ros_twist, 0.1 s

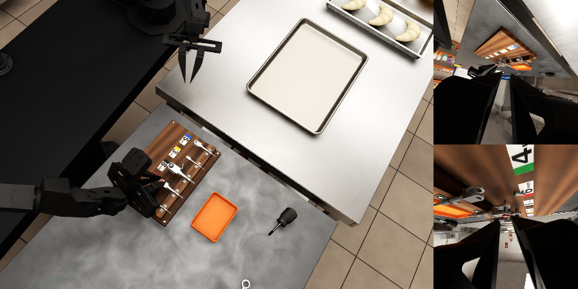R 442 -84 62, 32 73 -61, -95 28 -17, 17. L 362 169 132, 36 -76 -55, 90 43 0, 12. Camera 610 -326 909, -11 43 -90, 86 49 13

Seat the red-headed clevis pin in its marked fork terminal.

right_twist: {linear: {x: -0.025, y: -0.005, z: -0.010}, angular: {x: 0.11, y: 0.83, z: -0.16}}
right_gripper: {position: 0.024}
left_twist: {linear: {x: 0.000, y: 0.000, z: 0.000}, angular: {x: 0.00, y: 0.00, z: 0.00}}
left_gripper: {position: 0.012}
